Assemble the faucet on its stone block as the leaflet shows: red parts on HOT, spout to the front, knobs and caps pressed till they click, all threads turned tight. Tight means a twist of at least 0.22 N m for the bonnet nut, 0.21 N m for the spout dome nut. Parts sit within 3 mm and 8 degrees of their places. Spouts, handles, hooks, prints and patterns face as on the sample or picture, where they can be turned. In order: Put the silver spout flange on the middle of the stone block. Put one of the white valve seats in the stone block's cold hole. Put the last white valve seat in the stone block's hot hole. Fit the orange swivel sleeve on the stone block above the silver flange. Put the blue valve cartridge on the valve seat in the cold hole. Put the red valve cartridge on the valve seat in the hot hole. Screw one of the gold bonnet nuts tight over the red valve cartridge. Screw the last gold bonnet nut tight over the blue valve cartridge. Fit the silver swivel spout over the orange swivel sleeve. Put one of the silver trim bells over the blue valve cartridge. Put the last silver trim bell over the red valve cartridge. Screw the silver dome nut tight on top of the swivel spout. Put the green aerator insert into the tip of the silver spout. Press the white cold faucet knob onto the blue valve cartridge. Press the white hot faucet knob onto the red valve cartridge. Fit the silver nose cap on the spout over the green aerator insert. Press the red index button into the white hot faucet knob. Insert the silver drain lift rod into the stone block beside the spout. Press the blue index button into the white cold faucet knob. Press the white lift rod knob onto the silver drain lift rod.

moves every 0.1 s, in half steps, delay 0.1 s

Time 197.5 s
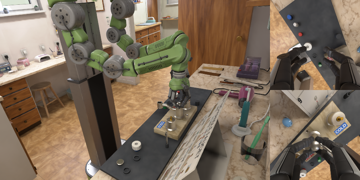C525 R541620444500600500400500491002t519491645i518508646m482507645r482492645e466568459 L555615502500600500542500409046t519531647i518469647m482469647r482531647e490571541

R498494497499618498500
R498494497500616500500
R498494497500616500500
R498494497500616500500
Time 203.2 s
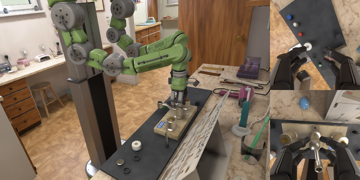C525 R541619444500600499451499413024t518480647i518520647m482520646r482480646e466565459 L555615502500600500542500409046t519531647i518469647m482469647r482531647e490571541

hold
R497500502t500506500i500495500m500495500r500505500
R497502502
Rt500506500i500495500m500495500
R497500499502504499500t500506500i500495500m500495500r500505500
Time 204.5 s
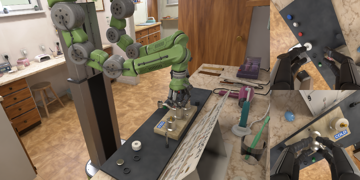C525 R541620444500600500405500468006t518488646i518510646m482511647r482489646e466567459 L555615502500600500542500409046t519531647i518469647m482469647r482531647e490571541

R497496499500604500500i500486493
R499494498499602498500
R499494498499596498500
R499494498500588500500
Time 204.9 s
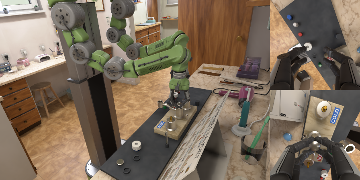C525 R541620444500600500408500540000t519491645i518507645m482509645r482491646e466569459 L555615502500600500542500409046t519531647i518469647m482469647r482531647e490571541

R499494498500570500500
R499494498500548500500
R499494498500526500500
hold
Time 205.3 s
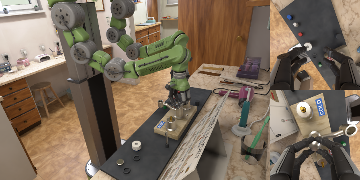C525 R541620444499600500440499580000t519491645i518507645m482509645r482491646e467571459 L555615502500600500542500409046t519531647i518469647m482469647r482531647e490571541

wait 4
Rt499505498i500490495m500489495r500511495
R499492498t499498500i500499498m500498498r500501498
Rt499490501i500510500m500509500r500491500
R497490499t499487502i500514501m500512501r500487501
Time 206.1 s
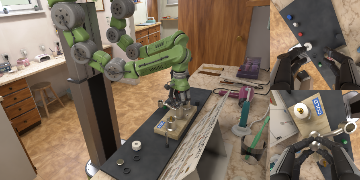C525 R541620444499600500444499583001t519491645i518508646m482510646r482491646e467571458 L555615502500600500542500409046t519531647i518469647m482469647r482531647e490571541

R497480499t499487501i500514501m500513501r500487501
R492474502500496500500t500494501i500509501r500492501
R475472512500488500500t500499500i500503500m500503500r500497500
R455476521498478501500i500499500
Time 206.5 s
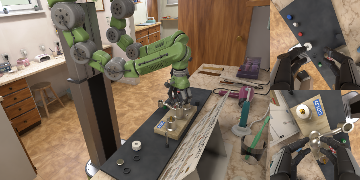C525 R541617444500600500443500582030t518477646i518523646m482522646r482478646e467570458 L555615502500600500542500409046t519531647i518469647m482469647r482531647e490571541

R441484529498470501500m500499500r500501500
R434494533500466500500i500499500
R430500535501464502500
R434502533501466502500
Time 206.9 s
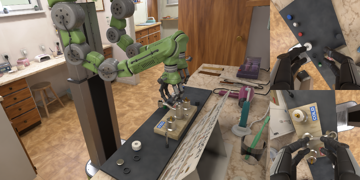C525 R531613450500600499428501570028t518478646i518522646m482523646r482478646e457572462 L555615502500600500542500409046t519531647i518469647m482469647r482531647e490571541

R449516524501474502500
R468530516501484502500
R484530509501492502500
R495520503
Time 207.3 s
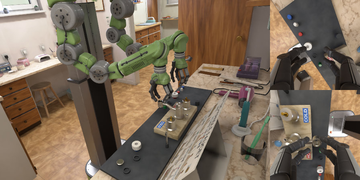C525 R520616455500600500416500555028t518478646i518522646m482522646r482478646e446574464 L555615502500600500542500409046t519531647i518469647m482469647r482531647e491571541

R498510501
hold
hold
Rt500502500i500498500m500498500r500502500
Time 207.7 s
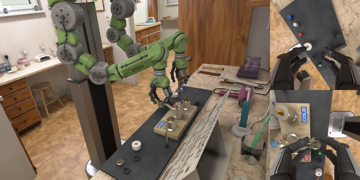C525 R520619455499600500416500554028t518478646i518522646m482522646r482478646e446576464 L555615502500600500542500409046t519531647i518469647m482469647r482531647e491571541

Rt500508500i500492500m500492500r500508500
Rt500506500i500495500m500494500r500505500
Rt500504499i500494498m500494498r500506498
Rt500501500i500498500m500499500r500501500
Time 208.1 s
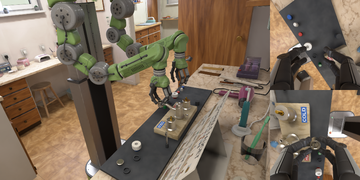C525 R520619455499600500416500554017t518484646i518517646m482517646r482484646e446576464 L555615502500600500542500409046t519531647i518469647m482469647r482531647e491571541

Rt500504501i500496501m500497501r500504501
Rt500503501r500502501
Rt500503500i500496500m500496500r500504500
Rt500503498i500495498m500496498r500505498
Rt500507497i500491496m500491496r500509496
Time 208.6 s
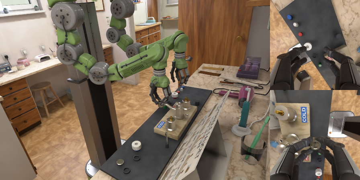C525 R520619455499600500416500554010t518488647i518513647m482514647r482487647e446576464 L555615502500600500542500409046t519531647i518469647m482469647r482531647e491571541

Rt500504498i500494497m500495498r500505498
R499498503t500504499i500494498m500494498r500505498
R500498504t500504499i500493497m500494498r500506498
R502498508t500505498i500492497m500493497r500507497
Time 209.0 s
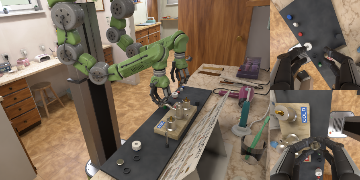C525 R520619455499600500416499554004t518490645i518510646m482510645r482490645e446576464 L555615502500600500542500409046t519531647i518469647m482469647r482531647e491571541

R503498510
R503498510i500491496m500493497r500508497
R502498508t500505498i500490496m500492497r500509497
Rt499506497i500488495m500491496r500510496
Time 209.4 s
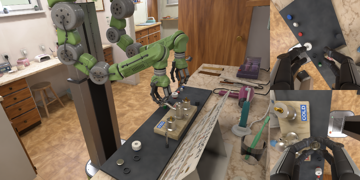C525 R520619457499600500416500554003t519492645i518510646m482509645r482491645e446576465 L555615502500600500542500409046t519531647i518469647m482469647r482531647e491571541

hold
Rm500492497r500509496
Rt499506498i500489496
Rt499505498i500490496m500493498r500508497
Rt499501500i500495498m500498499r500503499
R498496501t499492501i500505500m500508501r500493501
Rt499487501i500511501m500514502r500487502
R500496500t499487501i500512501m500515502r500486502
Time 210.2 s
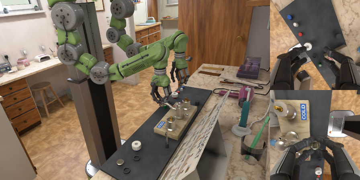C525 R521619458499600500416500554005t519490646i518511646m482509645r482491645e447575465 L555615502500600500542500409046t519531647i518469647m482469647r482531647e491571541

R497488499t500492501i500510501r500490501
R501476497500502500500t500497500i500504500m500504500r500496500
R518470487500510500500
R537472476500522500500
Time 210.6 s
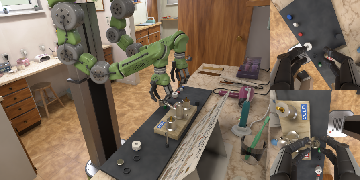C525 R521617457500600500416500554029t518478647i518523647m482523647r482478647e447574465 L555615502500600500542500409046t519531647i518469647m482469647r482531647e491571541

R552484466500530500500
R560494459500534500500t500501500
R563498457499536498500
R558500460499534498500
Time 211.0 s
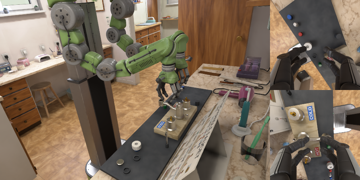C525 R531613451499600500428499569029t518478646i518522646m482522646r482478647e458571462 L555615502500600500542500409046t519531647i518469647m482469647r482531647e491571541

R541514472499526498500
R522530483499516498500
R508530493
R501520497
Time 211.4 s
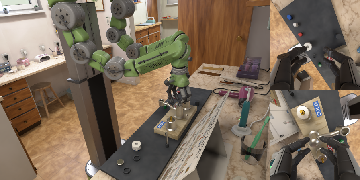C525 R541616444499600500442499582028t518478646i518522646m482522646r482478647e467570458 L555615502500600500542500409046t519531647i518469647m482469647r482531647e490571541

R498510501
hold
hold
hold
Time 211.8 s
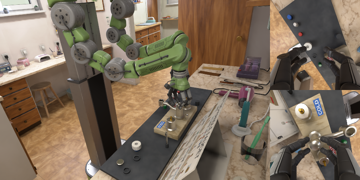C525 R541619444499600500443500582028t518478646i518522646m482522646r482478647e467571458 L555615502500600500542500409046t519531647i518469647m482469647r482531647e490571541

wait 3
R497500499t500504500i500495500m500496500r500505500
hold
R497500499t500504500m500496500r500505500
Rt500504500i500495500m500496500r500505500
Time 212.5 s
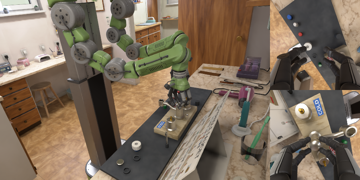C525 R541620444500600500443500582021t518482646i518518646m482519646r482482647e467571458 L555615502500600500542500409046t519531647i518469647m482469647r482531647e490571541

Rt500504500i500495500m500496500r500505500
R498498501500504500500t500504500i500495500m500496500r500505500
R498498501500516500500t500504500i500495500m500496500r500505500
R498498501500528500500t500504500i500498500m500495500r500505500
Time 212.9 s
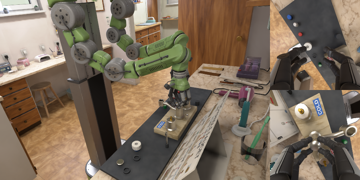C525 R541620444499600500445500583011t518487646i518514647m482515646r482487647e467571458 L555615502500600500542500409046t519531647i518469647m482469647r482531647e490571541

R497498499500538500500t500502500i500497499m500497499r500504499
R497500499500544500500t500506497i500489495m500489495r500511495
R497500499500546500500t500511494i500482491m500483492r500518491
R498498501500546500500t500508496i500486494m500487495r500513494
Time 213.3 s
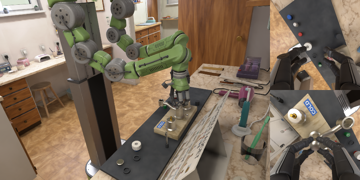C525 R541620444499600500470500595005t518490646i518511646m482512646r482490646e467571458 L555615502500600500542500409046t519531647i518469647m482469647r482531647e490571541

R497496499500546500500t500508497i500487495m500488495r500513494
R497494499499546498500r500512495
R497494499499544498500m500488495r500513494
R497494499500544500500i500487494
